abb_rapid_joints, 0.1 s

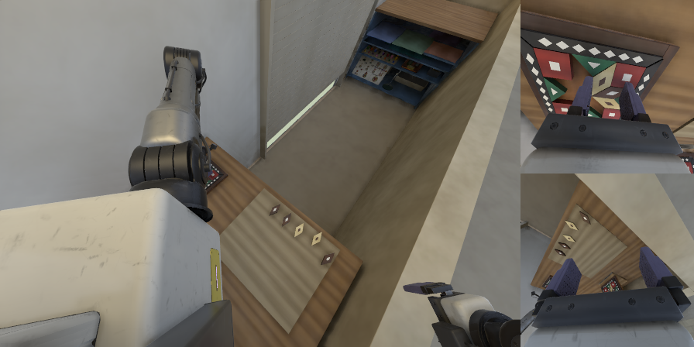R joints 84 29 -79 107 87 -99 78, 479 -80 1244, 0 0 -100, 0 -100 0, 94. L joints -3 89 -100 106 -39 -21 -16, -40 544 874, 0 0 -100, 61 -80 0, 44. Torso joints 538. Base. Camera 170 64 1669, 8 46 -88, 99 -16 0
T_ROB_R: MoveAbsJ [84.2,28.9,-79.3,107.4,87.5,-99.0,77.9], vmax, fine, tool0;
T_ROB_R: g_MoveTo 94.0;
T_ROB_L: MoveAbsJ [-2.6,89.0,-100.4,105.9,-38.6,-21.3,-15.8], vmax, fine, tool0;
T_ROB_L: g_MoveTo 44.0;
Set_torso [538.4];
Set_base [0.0,0.0,0.0];

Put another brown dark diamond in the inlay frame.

T_ROB_L: MoveAbsJ [-0.5,89.9,-98.7,110.4,-25.0,-22.4,-27.6], vmax, fine, tool0;
Set_base [0.0,-0.3,0.0];
